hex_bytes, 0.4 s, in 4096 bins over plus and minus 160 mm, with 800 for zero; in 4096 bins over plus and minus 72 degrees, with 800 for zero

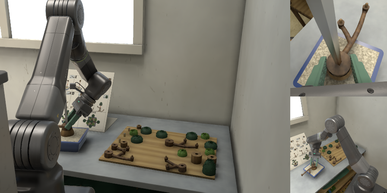R -321 460 1076, -61 74 -29, -43 0 91, 41. Base. Camera 555, 1 29 96, 100 -2 0

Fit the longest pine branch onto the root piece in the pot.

7F88088068008008008A0800800800
